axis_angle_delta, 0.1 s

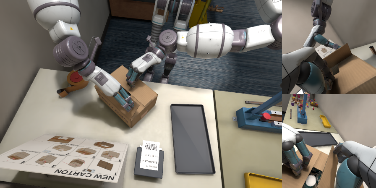R 770 -82 181, -15 8 -99, 42 91 1, 119, tips 21 -35 139, 27 151 139, 6 151 140. L 675 -44 148, 48 -22 -85, -77 36 -53, 0, tips 20 -55 148, 32 -66 154, 6 -65 154. Base. Camera 1031 104 784, -44 -12 -89, -33 95 3

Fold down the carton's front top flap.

right position: -1.5 0.7 -1.7; rotation: -0.35 0.28 0.90 0.9; thumb: 0.1 0.0 0.0; index: 0.6 -0.1 0.1; middle: 0.0 0.0 0.0
left position: -0.1 0.1 -0.2; rotation: 0.45 0.88 0.12 0.1; thumb: 0.0 0.1 0.0; index: 0.0 0.3 -0.1; middle: 0.0 0.1 0.0
base: 0.0 0.0 0.0
